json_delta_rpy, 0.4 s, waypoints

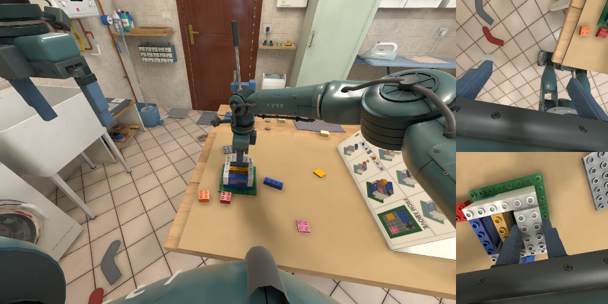R 534 41 83, 1 0 -100, 100 5 1, 30. L 333 328 336, 0 0 -100, 0 -100 0, 110. Base. Camera 112 14 487, 74 12 -66, 16 -99 0

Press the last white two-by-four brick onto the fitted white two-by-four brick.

{"right": {"position": {"x": -0.1, "y": 0.0, "z": -8.0}, "rotation": {"roll": 0.0, "pitch": -0.1, "yaw": 0.0}, "grip": 0.00}, "left": {"position": {"x": -0.1, "y": 0.0, "z": 0.1}}}
